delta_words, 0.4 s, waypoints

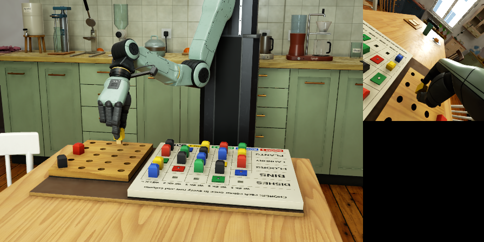R -186 342 1209, -1 100 -1, -22 -1 -98, 9, tips 19 37 148, 21 76 150, 8 54 76, -13 52 67. Camera 463, 0 25 97, 100 -1 0

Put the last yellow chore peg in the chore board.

R right 111 down 1 near 95 tipnear 1 ccw 1 close 9t501515495i502486495m500499500r500500500
